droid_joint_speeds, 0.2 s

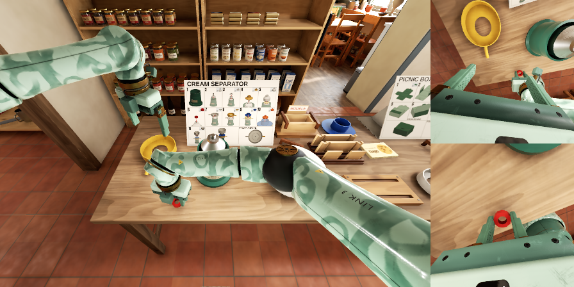R joints 77 -13 -99 68 -136 93 70, 401 135 35, 0 0 -100, -24 -97 -1, 34. L joints 105 37 -92 88 133 -114 62, 537 202 260, -1 1 -100, -44 -90 0, 110. Torso joints 321. Base. Head 0 46. Camera 153 1 579, 70 0 -72, 0 -100 0

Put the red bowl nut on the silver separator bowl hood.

[0.48, 0.47, -0.03, 0.99, 0.26, 0.13, -0.77, 0.78, 0.00, 0.00, 0.00, 0.00, 0.00, 0.00, 0.00, 0.00, 0.000, 0.000, 0.000, 0.00, 0.00, 0.00]
